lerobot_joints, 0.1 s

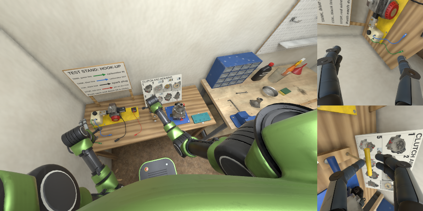R joints -21 12 83 -3 -89 20, 627 -55 1015, 73 1 -68, 68 1 73, 24, tips 0 -21 145, 12 20 147, -12 20 147. L joints 26 -15 135 0 -109 0, 424 386 1148, 69 33 -65, -58 -28 -76, 126, tips 0 75 145, 12 -74 147, -12 -74 147. Torso joints 842. Base. Head -12 58. Camera 101 -13 1834, 52 -11 -85, -21 -98 0
{"right_j1.pos": -21.0, "right_j2.pos": 12.3, "right_j3.pos": 83.0, "right_j4.pos": -2.7, "right_j5.pos": -88.7, "right_j6.pos": 20.2, "right_grip.pos": 19, "right_thumb_x.pos": 0.0, "right_thumb_y.pos": -21.1, "right_thumb_z.pos": 145.5, "right_index_x.pos": 11.5, "right_index_y.pos": 19.9, "right_index_z.pos": 146.8, "right_middle_x.pos": -11.5, "right_middle_y.pos": 20.1, "right_middle_z.pos": 146.6, "left_j1.pos": 25.6, "left_j2.pos": -15.3, "left_j3.pos": 134.5, "left_j4.pos": 0.1, "left_j5.pos": -109.3, "left_j6.pos": 0.0, "left_grip.pos": 100, "left_thumb_x.pos": 0.0, "left_thumb_y.pos": 75.2, "left_thumb_z.pos": 145.4, "left_index_x.pos": 11.5, "left_index_y.pos": -74.1, "left_index_z.pos": 146.5, "left_middle_x.pos": -11.5, "left_middle_y.pos": -74.1, "left_middle_z.pos": 146.5, "t1.pos": 842.3, "forward.pos": 0.0, "left.pos": 0.0, "turn_left.pos": 0.0, "pan.pos": -11.9, "tilt.pos": 58.1}

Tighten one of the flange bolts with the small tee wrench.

{"right_j1.pos": -20.4, "right_j2.pos": 13.7, "right_j3.pos": 78.8, "right_j4.pos": -2.6, "right_j5.pos": -85.9, "right_j6.pos": 19.6, "right_grip.pos": 19, "right_thumb_x.pos": 0.0, "right_thumb_y.pos": -21.4, "right_thumb_z.pos": 145.5, "right_index_x.pos": 11.5, "right_index_y.pos": 20.6, "right_index_z.pos": 147.0, "right_middle_x.pos": -11.5, "right_middle_y.pos": 19.6, "right_middle_z.pos": 146.9, "left_j1.pos": 25.7, "left_j2.pos": -15.3, "left_j3.pos": 134.5, "left_j4.pos": 0.1, "left_j5.pos": -109.3, "left_j6.pos": -0.1, "left_grip.pos": 100, "left_thumb_x.pos": 0.0, "left_thumb_y.pos": 75.2, "left_thumb_z.pos": 145.4, "left_index_x.pos": 11.5, "left_index_y.pos": -74.1, "left_index_z.pos": 146.5, "left_middle_x.pos": -11.5, "left_middle_y.pos": -74.1, "left_middle_z.pos": 146.5, "t1.pos": 842.3, "forward.pos": 0.0, "left.pos": 0.2, "turn_left.pos": 0.0, "pan.pos": -11.9, "tilt.pos": 58.1}
